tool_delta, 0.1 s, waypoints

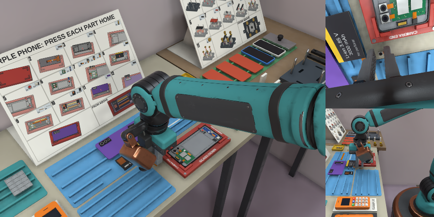R -18 690 553, 0 100 0, 69 0 -73, 16. Camera 702, 0 68 73, 100 0 0

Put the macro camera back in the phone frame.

R500500506500500499500
